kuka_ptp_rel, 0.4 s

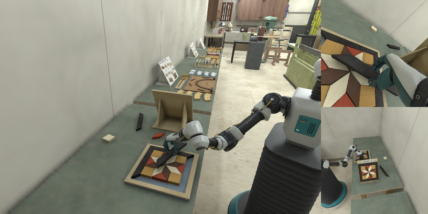R joints 49 26 79 -21 -108 66, 531 -526 70, 0 -7 -100, 1 -100 7, 30, tips 15 25 124, 24 70 125, 6 70 125, -10 42 56, -22 42 51. Torso joints 224. Base. Camera 1211 -28 745, -69 -59 -43, -65 76 1

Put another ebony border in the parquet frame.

PTP_REL {A1 -3.02, A2 -7.05, A3 9.31, A4 -4.51, A5 0.22, A6 -8.43}
GRIP(14.9)
